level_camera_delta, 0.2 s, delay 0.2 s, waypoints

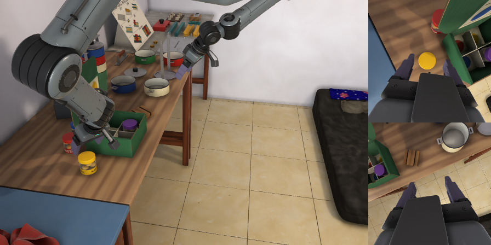R -2 575 1317, -47 85 22, 42 0 91, 76. L -319 664 929, -39 84 38, 70 0 71, 76. Base. Camera 775, 0 53 85, 100 0 0

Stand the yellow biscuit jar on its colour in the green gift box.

R500499500500499500500 L499501496500500499500 B500500500
